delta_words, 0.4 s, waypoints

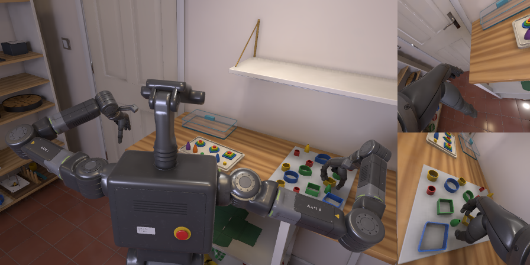R 542 693 871, 0 100 0, -43 0 90, 48, tips 15 15 124, 24 78 126, 6 78 125, -10 40 66, -22 39 59. L -318 621 1090, 0 100 0, -8 0 -100, 96, tips 15 12 123, 21 -106 124, 4 -106 125, -13 -107 122, -28 -104 102. Base. Camera 758, 1 49 87, 100 -2 0

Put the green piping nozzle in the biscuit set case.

R left 2 away 2 close 1t500500500i500500500m500500500r500500500l500500500 L right 0 B500500500
